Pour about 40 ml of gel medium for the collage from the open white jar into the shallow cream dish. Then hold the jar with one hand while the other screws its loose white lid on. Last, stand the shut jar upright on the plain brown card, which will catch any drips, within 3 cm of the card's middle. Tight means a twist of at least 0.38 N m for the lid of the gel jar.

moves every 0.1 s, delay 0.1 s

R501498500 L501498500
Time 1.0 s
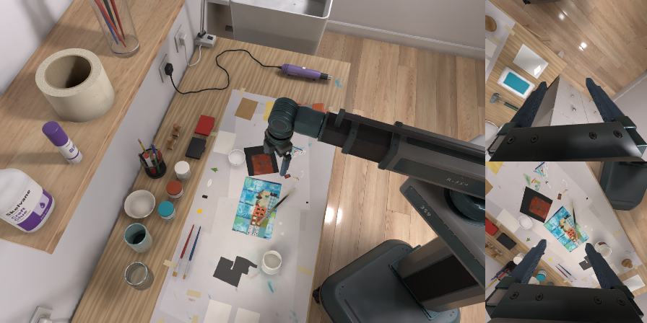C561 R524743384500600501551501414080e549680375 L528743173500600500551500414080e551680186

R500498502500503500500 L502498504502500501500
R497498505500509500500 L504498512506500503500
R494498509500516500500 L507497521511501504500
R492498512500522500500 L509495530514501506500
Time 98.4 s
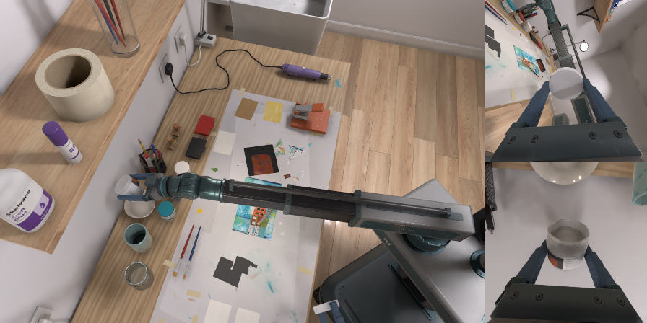C561 R401770374406531512483487402066e485750362 L554750282473500596525403507066e596750230

hold
R501497500503499500500
R501497500506498499500
R501497500509497499500
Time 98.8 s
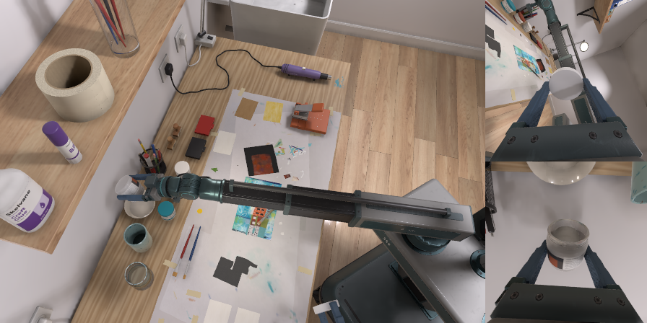C561 R401770374406531513483490402066e485750362 L554750282473500596525403507066e596750230

R502497500511496499500
R502497500512496499500
R501497500512496498500
R501498499510496499500
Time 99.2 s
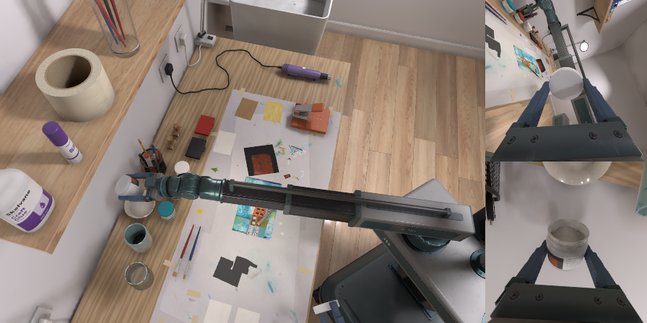C561 R401770374406531513489507401066e485750362 L554750282473500596525403507066e596750230

R501498499508497499500
R502497500
hold
R501497500497501501500
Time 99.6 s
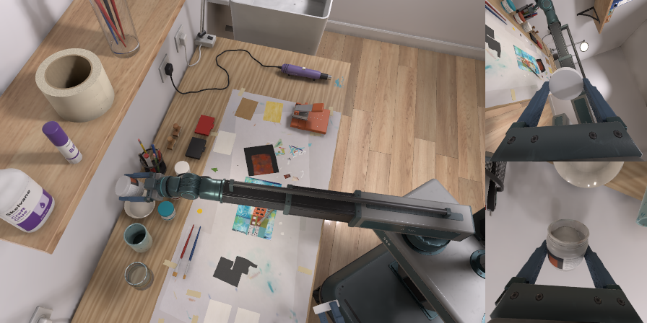C561 R401770374406531512492514401066e485750362 L554750282473500596525403507066e596750230

R501497500494502501500
R501497500491503501500
R502497500489504501500
R501497500488504502500
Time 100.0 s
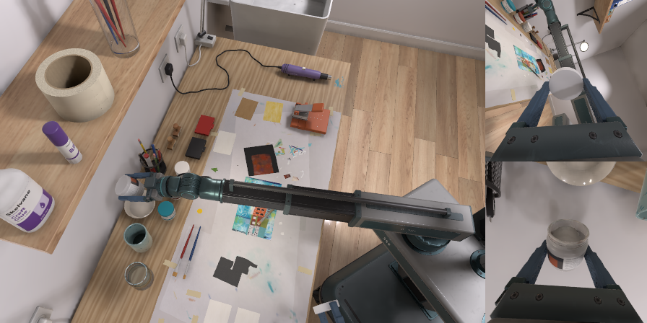C561 R401770374406531512487502401066e485750362 L554750282473500596525403507066e596750230

R501497499489504502500
R501498499490503501500
R502498499492503501500
hold
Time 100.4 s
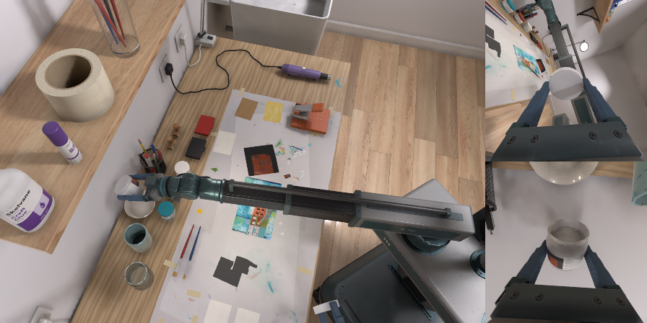C561 R401770374406532513483487402066e485750362 L554750282473500596525403507066e596750230

hold
R501497500503499500500
R501497500506498499500
R501497500509497499500
